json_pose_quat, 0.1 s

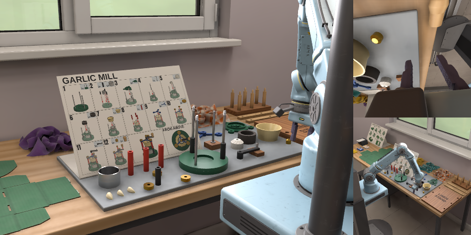R 422 -285 821, -2 15 -99, -99 -13 0, 46. Base. Camera -412 693 1252, 81 -50 -29, -52 -85 1
{"arm": {"position": [0.422, -0.285, 0.821], "rotation": [0.051, -0.751, 0.656, 0.056], "gripper": 0.046}, "base": [0.000, 0.000, 0.000]}

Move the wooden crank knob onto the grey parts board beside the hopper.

{"arm": {"position": [0.402, -0.328, 0.810], "rotation": [0.034, -0.726, 0.686, 0.035]}}
